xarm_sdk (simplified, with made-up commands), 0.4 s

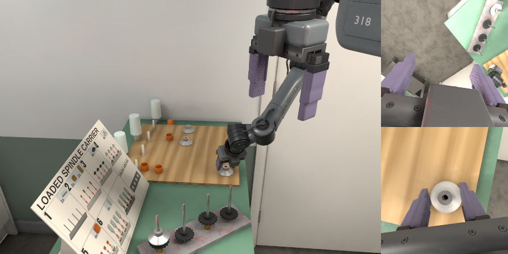R 124 -450 45, -16 -48 -86, -95 31 0, 49. L 392 -2 538, 0 0 -100, 0 -100 0, 94. Base. Camera 757 310 738, -47 -74 -47, -84 54 -1
right.set_servo_cartesian([124.2, -450.3, 44.8, 179.9, -30.1, -107.8])
right.set_gripper_position(442)
left.set_servo_cartesian([392.1, -2.4, 537.8, -179.9, 0.0, 0.0])
left.set_gripper_position(850)
base.move(0.0, 0.0, 0.0)

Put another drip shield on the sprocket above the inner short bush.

right.set_servo_cartesian([123.7, -450.4, 45.8, 179.9, -30.1, -107.8])
right.set_gripper_position(107)
left.set_servo_cartesian([392.0, -2.6, 537.7, -180.0, 0.0, 0.0])
base.move(0.1, 0.2, 0.0)
